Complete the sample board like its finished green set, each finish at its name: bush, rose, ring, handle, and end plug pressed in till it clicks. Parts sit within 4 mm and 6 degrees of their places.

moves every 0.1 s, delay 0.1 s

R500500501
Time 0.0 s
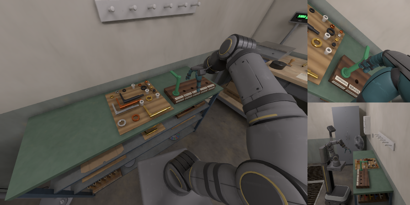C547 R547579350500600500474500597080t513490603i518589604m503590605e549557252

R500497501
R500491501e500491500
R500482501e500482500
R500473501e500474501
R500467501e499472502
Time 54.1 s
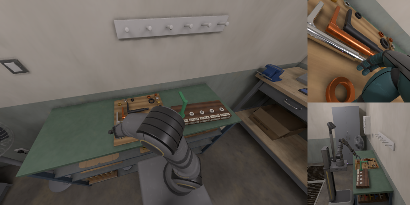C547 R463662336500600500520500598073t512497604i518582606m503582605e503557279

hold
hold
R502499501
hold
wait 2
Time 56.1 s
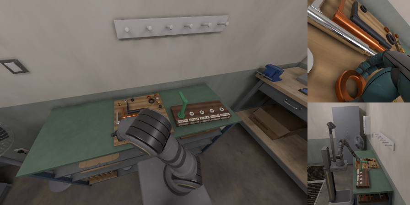C547 R463671336500600500520500598053t513506605i518572606m503571606e497561280

R501498501t501517499i500491499m500493499
R502489501t501522497i499487498m500492498
R504477502500501500500
R512463505500503500500t501522497i499487499m500491499
R522454510499507500500m500491499
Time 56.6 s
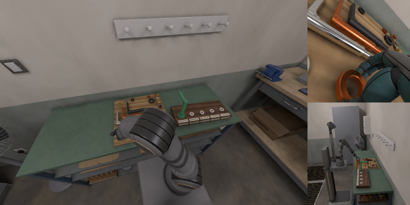C547 R464667336500600500521500598049t513508605i517570605m503570605e499559280

R534451516499511500500
R543453520499514500500m501491498
R548456521499515500500
R550458522499515500500
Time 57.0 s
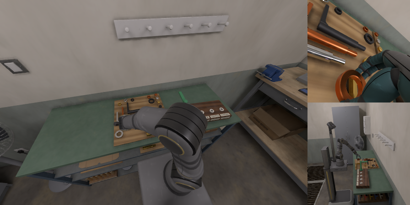C547 R475651341500600500532500595049t513508605i517570605m503569605e514554278

R551458522500515499500
R551459522500516499500
R550458522500516499500
R550459523499516500500
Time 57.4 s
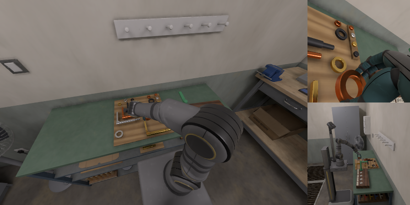C547 R491637348500600499548501587049t513508605i518570605m503569605e527551275

R551460523499516500500
R552461524499516500500
R554465525500516499500
R555469526500516499500
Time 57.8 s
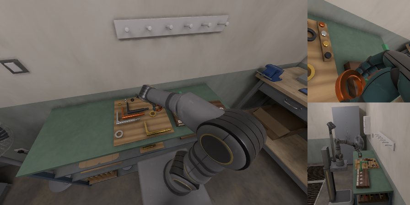C547 R508624355499600498564502577049t513508605i518570605m503569605e534551272

R557474527500516499500t500521496
R559479529500515499500
R560485530500514499500
R561490531501513499500
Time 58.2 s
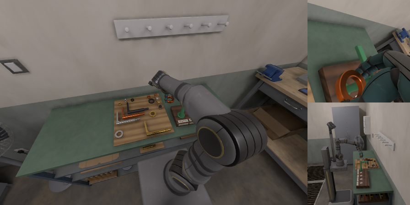C547 R527616364499600498576502564049t512508604i518570605m503569605e534551273

R561496531501513499500
R561501531501513499500
R561505530501513499500e472508536
R562509528502512499500e474512541
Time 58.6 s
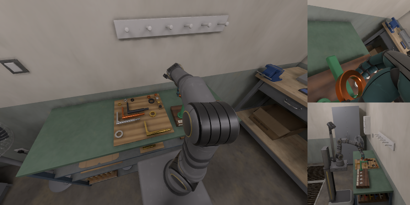C547 R547615374499600498585502552049t512508604i518570605m503569605e527552280

R562514525502512499500e480515543
R563518520502512499500
R563523515501510499500
R562527510501507500500
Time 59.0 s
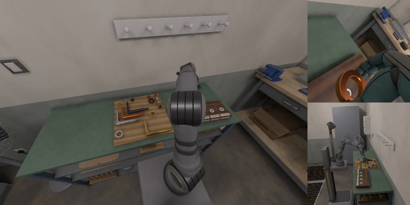C548 R568620381500600499592500540049t512508604i518570605m503569605e520556294

R560532504501504500500
R558535498501503500500
R556538493
R554540489501502500500
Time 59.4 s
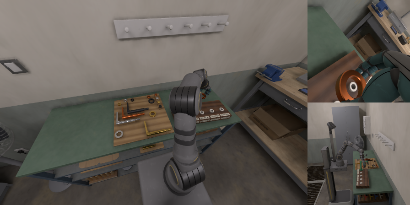C548 R588630382500600500594500535049t512508604i518570605m503569605e524562305

R553542487500502500500
R551542486
R547542487500502500500
R540541489
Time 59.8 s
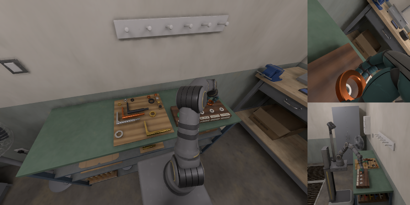C548 R605644378500600499594500533049t512508604i518570605m503569605e531567313

R528536492
R515530496
R506519498
hold
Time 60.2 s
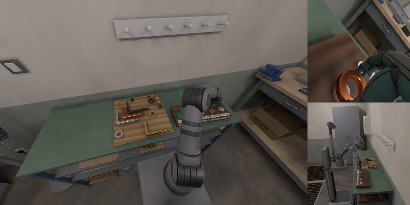C548 R614656376500600499595501532049t512508604i518570605m503569605e538572318

hold
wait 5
R499499500
hold
hold
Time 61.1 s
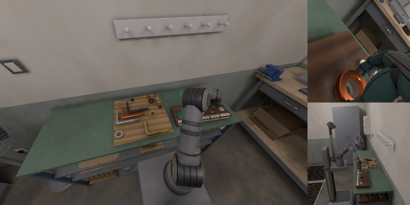C548 R614657376500600500595500532049t512508604i518570605m503569605e539573318

hold
R500503500501500499500
R500507500
R500509500
